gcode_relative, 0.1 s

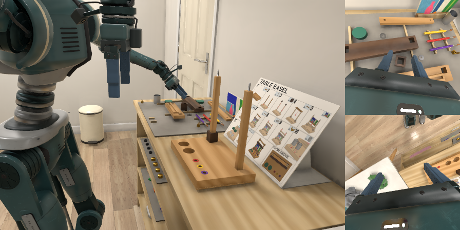R 302 -265 353, 0 0 -100, 0 100 0, 110. L 483 640 93, 70 -9 -71, -14 -99 0, 51. Base. Camera 411 -822 483, 1 94 -33, 100 1 4

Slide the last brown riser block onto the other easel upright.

T2 G91 G1 X-0.4 Y-0.3 Z-4.5 A0.0 B0.0 C0.3 S50.5
